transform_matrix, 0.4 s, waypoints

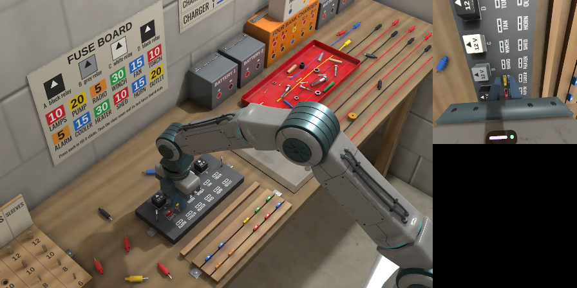R 660 30 40, 0 0 -100, -99 14 0, 18. Base. Camera 124 705 1150, 37 -59 -72, -84 -54 1
matrix: -0.144 -0.990 0.004 0.660 -0.990 0.144 0.001 0.030 -0.002 -0.004 -1.000 0.040; gripper: 0.018
base: 0.000 0.000 0.000

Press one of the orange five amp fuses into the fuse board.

matrix: -0.142 -0.990 0.011 0.640 -0.990 0.142 0.004 0.041 -0.005 -0.011 -1.000 0.060
base: 0.001 0.000 0.000
